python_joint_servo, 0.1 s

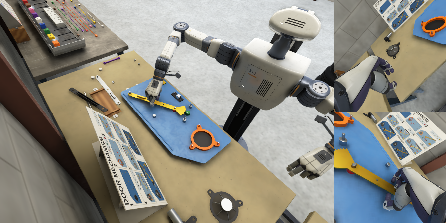R joints 107 100 -114 123 77 -43 9, 444 -407 32, 9 3 -100, 95 29 9, 22, tips 16 21 107, 16 73 108, 6 43 73, -10 41 61, -22 40 56. L joints 73 87 -53 132 90 -71 21, 420 300 164, 0 0 -100, -91 42 0, 27, tips 15 -26 124, 24 -67 126, 6 -67 125, -10 -40 66, -21 -39 59. Torso joints 616. Base. Camera 979 69 826, -52 -37 -77, -64 77 6
right.servo_j([1.863, 1.753, -1.993, 2.140, 1.343, -0.753, 0.164])
right.gripper.move(0.022)
right.move_thumb(0.016, 0.021, 0.107)
right.move_index(0.016, 0.073, 0.108)
right.move_middle(0.006, 0.043, 0.073)
right.move_ring(-0.010, 0.041, 0.061)
right.move_little(-0.022, 0.040, 0.056)
left.servo_j([1.273, 1.527, -0.919, 2.296, 1.576, -1.238, 0.367])
left.gripper.move(0.027)
left.move_thumb(0.015, -0.026, 0.124)
left.move_index(0.024, -0.067, 0.126)
left.move_middle(0.006, -0.067, 0.125)
left.move_ring(-0.010, -0.040, 0.066)
left.move_little(-0.021, -0.039, 0.059)
torso.move(0.616)
base.move(0.000, 0.000, 0.000)

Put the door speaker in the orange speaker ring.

right.move_middle(0.006, 0.044, 0.073)
right.move_ring(-0.010, 0.039, 0.064)
right.move_little(-0.022, 0.040, 0.058)
left.move_index(0.024, -0.067, 0.125)
